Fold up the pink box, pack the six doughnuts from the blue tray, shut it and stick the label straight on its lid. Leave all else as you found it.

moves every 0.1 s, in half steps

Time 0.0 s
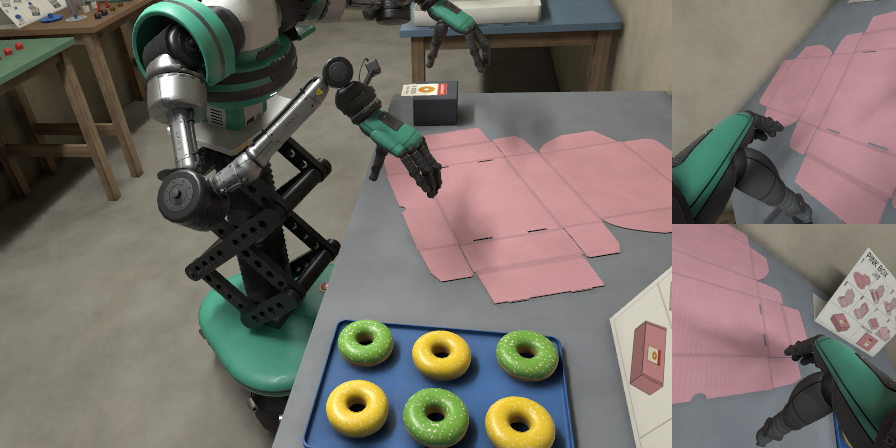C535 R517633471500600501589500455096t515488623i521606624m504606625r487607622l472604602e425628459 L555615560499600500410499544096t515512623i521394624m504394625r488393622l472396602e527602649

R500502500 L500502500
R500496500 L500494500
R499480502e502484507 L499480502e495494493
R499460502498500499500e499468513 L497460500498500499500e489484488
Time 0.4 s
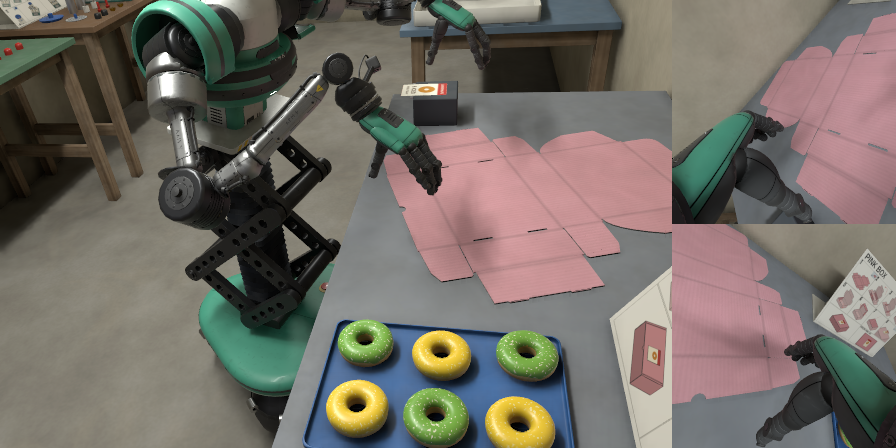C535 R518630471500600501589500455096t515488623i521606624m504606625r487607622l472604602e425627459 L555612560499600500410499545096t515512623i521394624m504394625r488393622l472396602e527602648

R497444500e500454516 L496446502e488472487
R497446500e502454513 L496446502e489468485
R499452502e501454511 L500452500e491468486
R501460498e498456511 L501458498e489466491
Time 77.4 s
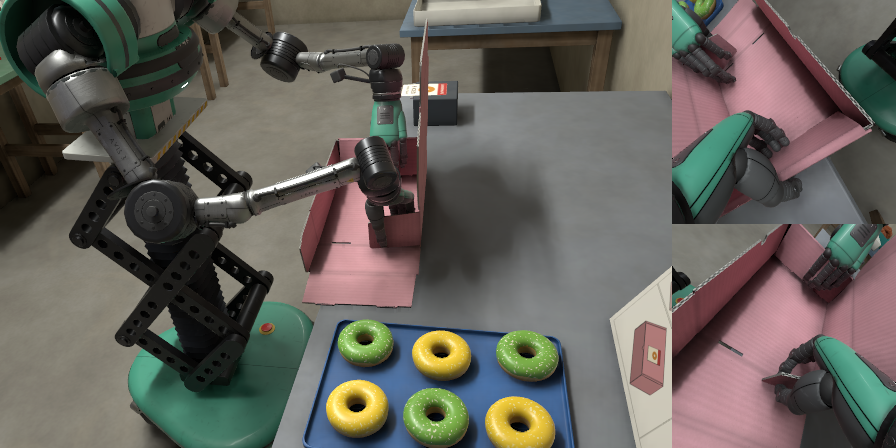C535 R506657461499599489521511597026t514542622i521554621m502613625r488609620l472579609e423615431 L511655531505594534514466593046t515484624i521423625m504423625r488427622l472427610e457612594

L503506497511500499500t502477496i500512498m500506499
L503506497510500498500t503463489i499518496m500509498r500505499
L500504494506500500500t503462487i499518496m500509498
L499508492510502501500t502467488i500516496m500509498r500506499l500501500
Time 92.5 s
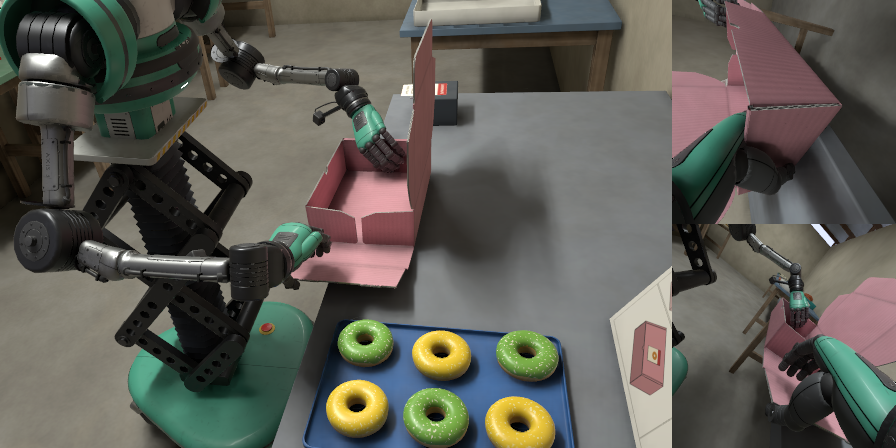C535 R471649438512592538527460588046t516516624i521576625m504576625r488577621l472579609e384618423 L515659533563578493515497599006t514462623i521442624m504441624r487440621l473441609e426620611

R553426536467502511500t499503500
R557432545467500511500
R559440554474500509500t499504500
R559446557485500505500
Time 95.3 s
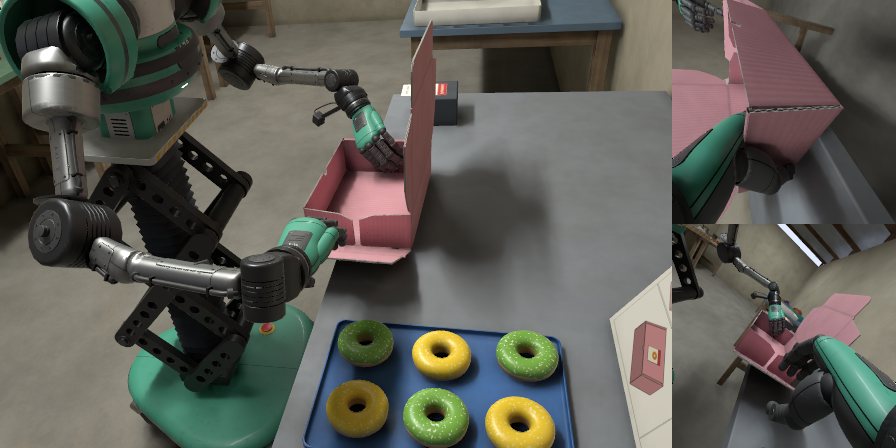C535 R477638420514585551522447582044t515518624i521576625m504576625r488577621l472579609e397610413 L515659532563577493515497599006t514462623i521442624m504440624r487440621l473441609e426621611

R490578496515498498500e515510513
R505550518517500496500e518516519
R514518539517500496500
R516482551518500495500
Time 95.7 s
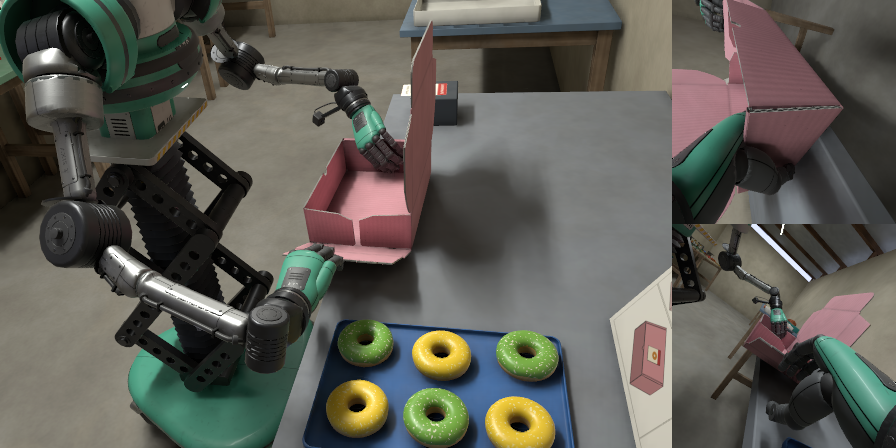C535 R476648423515578561519437575043t515518624i521576625m504576625r488577621l472579609e399613417 L515659532563577493515497599006t514463623i521442624m504440624r487440621l473441609e426621611

R518458553520500496500 Lt502491497
R524452558520500496500 Lm500501500
R529456560517498496500m500503501
R535468566513500498500
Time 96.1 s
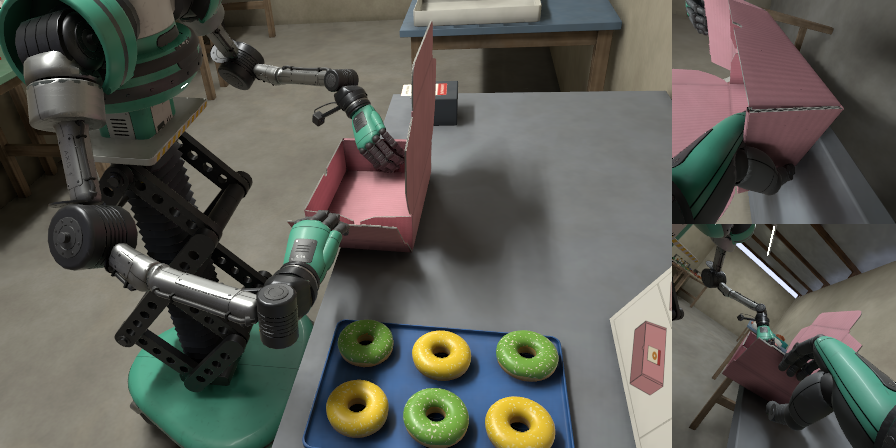C535 R480638434518568571517427566044t515518624i521576625m504576625r488577621l472579609e399616421 L515659533563577494514496599006t514463623i521443624m504441624r487440621l473441609e426621611

R540478570
R543492572499500502500
R541502571493500502500
R538510566490500502500 Li500504499
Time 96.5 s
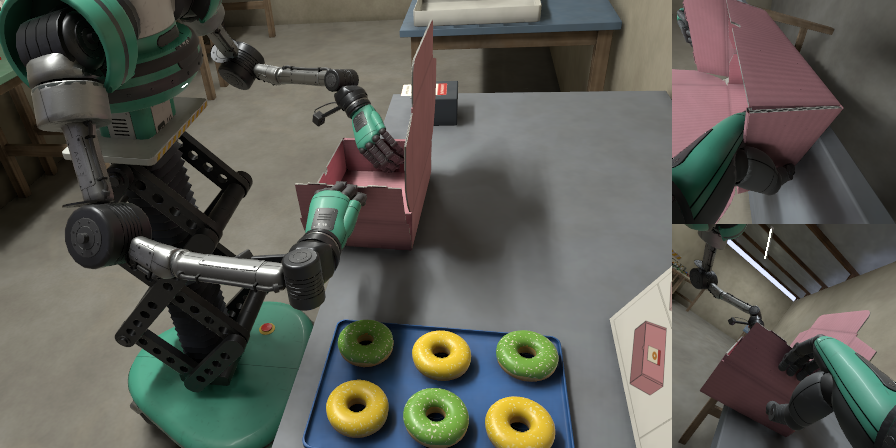C535 R488635448517568571517427566044t515518624i521576625m504577626r488577621l472579609e402619426 L515659533563577493515497599006t514463623i521443624m504441624r487440621l473441609e426621611

R535512560492500501500
R527512554
R519514551499502502500m499500500
R514522544496502502500e501506511
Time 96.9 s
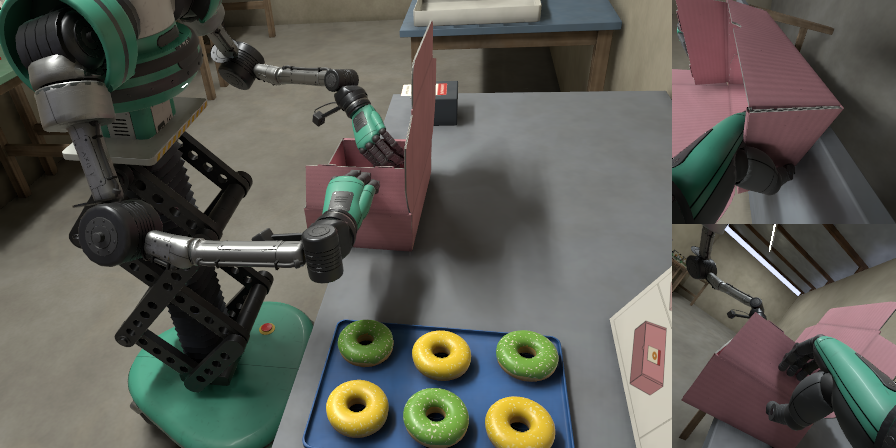C535 R493637459517571569517429569043t515518624i521575625m504577625r488577621l472579609e405621429 L515659533563577493515496599006t514463623i521443624m504441624r487440621l473441609e426621611

R512532540493500502500e501506508
R512538532486500504500i501503501m500501500e502502504
R510538525479500506500m500502500
R508532518469500508500
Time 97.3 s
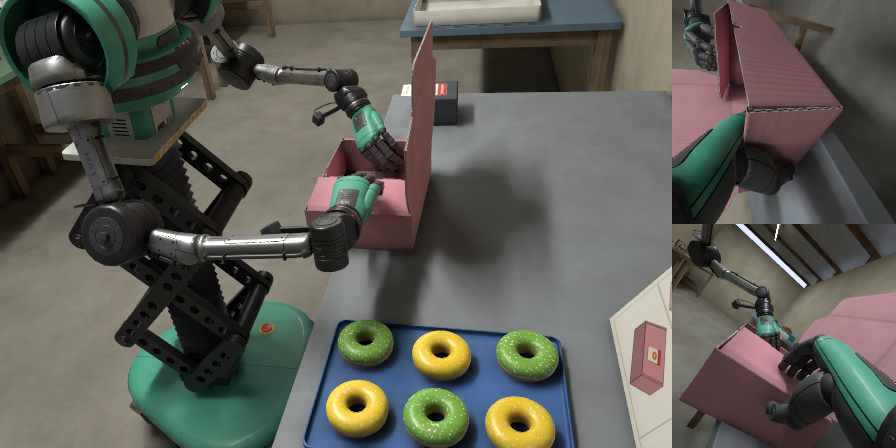C535 R495642465516577562518436574044t515518624i521577626m504575624r488577621l472579609e405621430 L515659533563577494514496599006t514463623i521443624m504441624r487440621l473441609e426621611

R508526512464502511500m500502501
R506520511460502512500i500499499
R508516509458500511500
R508516509460500510500i499499500
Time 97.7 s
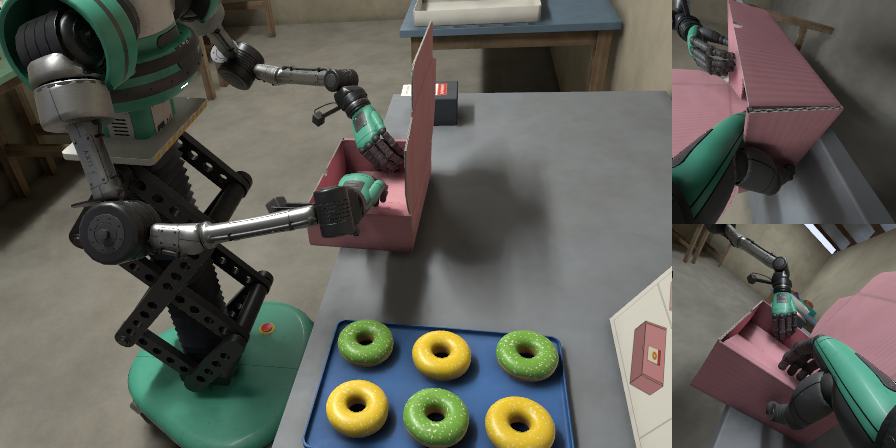C535 R495647467510591540522459588045t515518624i522577625m504578625r488577621l472579609e407619427 L515659533563577494514496599006t514463623i521443624m504441624r487440621l473441609e426621611

R508516507460500510500m500498501
R506518505461500511500
R506518505460500512500i500498500
R506518505460502512500m501497500
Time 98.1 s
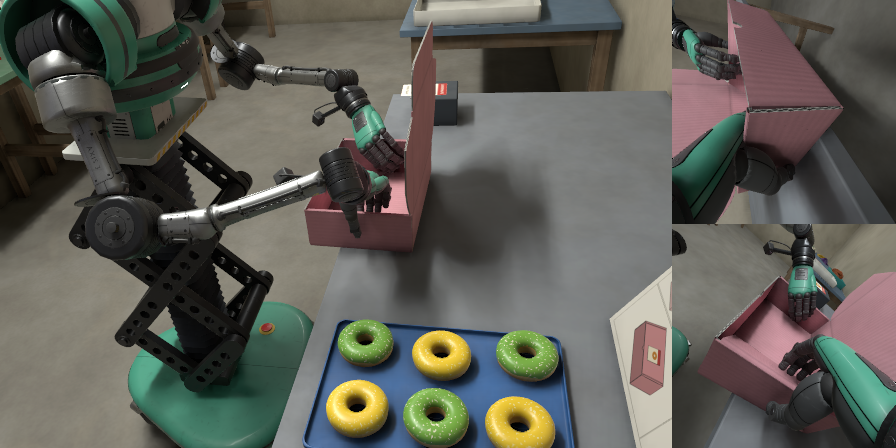C535 R496649467503599514524486596045t515518624i521577626m504578626r488577621l472579609e411616425 L515659533563577494514496599006t514463623i521443624m504441624r487440621l473441609e426621611

R505516504460502510500
R503516503461500511500m500498499
R503514503465500509500m500498499
R503510503478500507500
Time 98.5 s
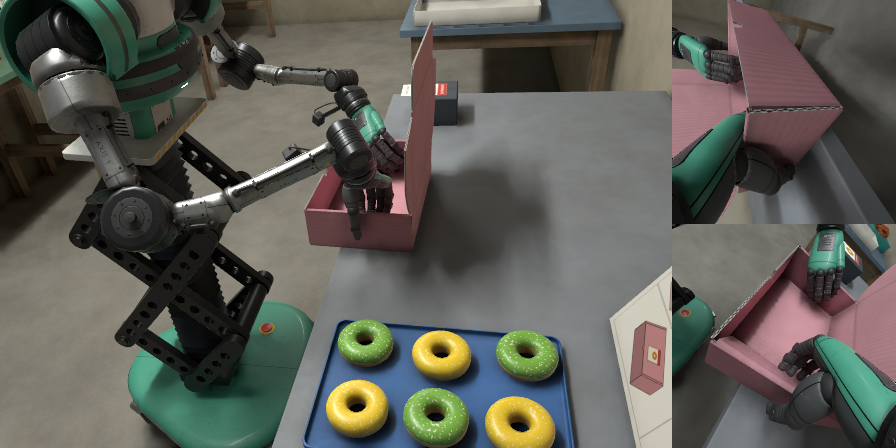C535 R496652467496599487525513596044t515518624i521576625m504576625r488577621l472579609e417614425 L515659533563577494514496599006t514463623i521443624m504441624r487440621l473441609e426621611

Rm500499500
hold
hold
R510508504486498504500t500505500m499500500r500495500l500495500
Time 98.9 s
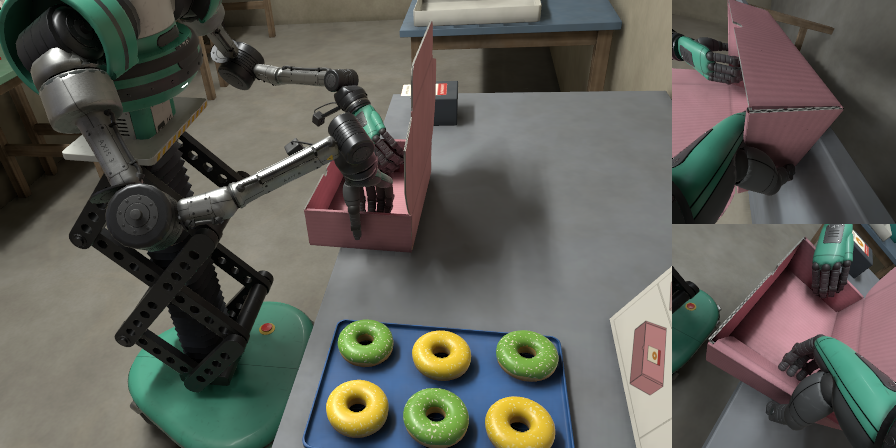C535 R496652467495598483524517595044t515518624i521576625m504576625r488577621l472579609e418613425 L515659533563577494514496599006t514463623i521443624m504441624r487440621l473441609e426621611

R516512506473496506500
R516512506468496506500t500505500r500495500l500495500
R507512501469498508500t500504500r500496500l500495500
R503512497475500507500t500506499i500496500m501498500r500499500l500499500
